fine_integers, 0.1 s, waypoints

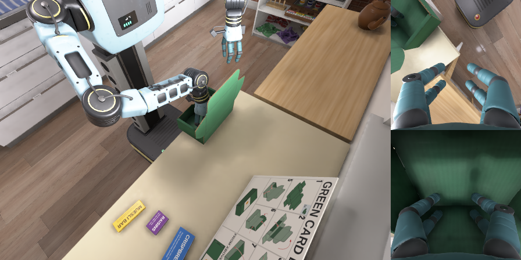R 461 -27 770, 30 0 -95, -1 100 0, 54, tips 19 -35 131, 19 35 131, -19 36 131, -19 -35 131. L 372 240 894, 10 -9 -99, -76 63 -14, 39, tips 19 28 131, 19 -27 131, -19 -27 131, -19 27 131. Base. Camera 718 -396 1443, -36 39 -85, 78 62 -5
46148,-2672,76996,-130,28332,-47,5440,1892,-3535,13105,1857,3526,13109,-1857,3575,13121,-1857,-3513,13113,37233,23972,89417,-13130,27878,-2012,3856,1867,2784,13113,1857,-2692,13094,-1857,-2712,13096,-1857,2734,13082,0,0,0

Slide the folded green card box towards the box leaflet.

50150,-5608,76895,23,28331,-60,5518,1891,-3572,13105,1857,3596,13110,-1857,3627,13121,-1857,-3596,13115,37294,23954,89394,-13140,27892,-1916,3946,1867,2765,13090,1857,-2760,13109,-1857,-2783,13108,-1857,2844,13088,-3,-4,-1
